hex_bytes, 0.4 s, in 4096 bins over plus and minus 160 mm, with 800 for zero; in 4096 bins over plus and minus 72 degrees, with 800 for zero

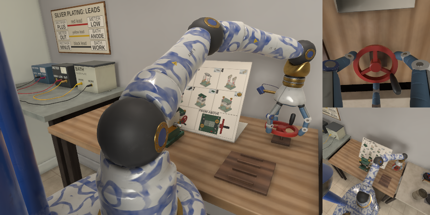R 407 323 665, -6 100 4, 93 4 37, 96, tips 0 -57 147, 47 26 146, -49 28 147. Base. Camera 383, -1 33 94, 100 4 0

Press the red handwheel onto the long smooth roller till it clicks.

7B750D71D92E9629376E18008008008008097F18007FA7F3800800800
